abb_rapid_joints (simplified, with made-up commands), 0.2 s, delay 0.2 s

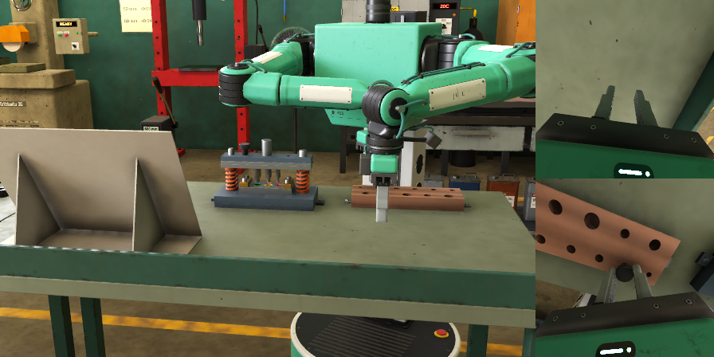R joints 84 -3 -95 107 -98 87 57, 356 148 61, 0 1 -100, 81 -59 0, 26. L joints 93 40 -99 76 94 -83 -32, 707 302 95, 0 0 -100, 92 39 0, 32. Torso joints 635. Base. Camera 1749 728 474, -80 -53 -27, -55 84 -2
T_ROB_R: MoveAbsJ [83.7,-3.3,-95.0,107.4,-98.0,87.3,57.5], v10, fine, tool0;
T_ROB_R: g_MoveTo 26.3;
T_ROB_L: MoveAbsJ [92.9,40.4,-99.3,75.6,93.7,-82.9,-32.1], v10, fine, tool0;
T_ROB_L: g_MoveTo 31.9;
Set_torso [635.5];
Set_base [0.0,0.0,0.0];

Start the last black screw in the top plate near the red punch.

T_ROB_R: MoveAbsJ [84.7,-3.2,-93.6,107.8,-96.6,88.1,57.6], v60, fine, tool0;
T_ROB_R: g_MoveTo 0.0;
